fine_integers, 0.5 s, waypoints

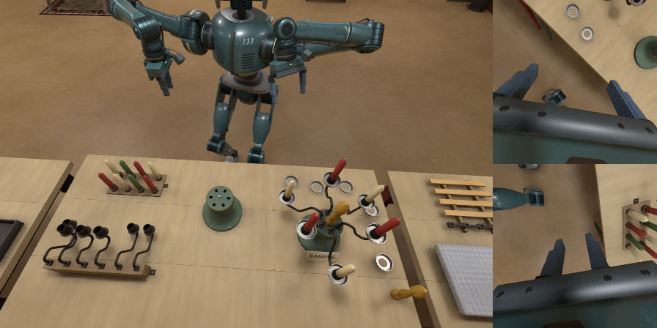R 443 -141 309, -1 2 -100, 97 24 -1, 34. L 328 286 310, 30 30 -91, 72 -69 1, 110. Base. Camera 1009 348 846, -53 -17 -83, -32 95 1
44251,-14077,30865,-19198,-24648,-93,3368,32770,28622,30996,-26851,-11493,-5984,11000,0,0,0

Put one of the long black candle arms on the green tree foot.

49604,-19516,29236,-26884,-15933,-279,3368,32804,28630,31010,-26872,-11404,-5938,11000,0,0,0
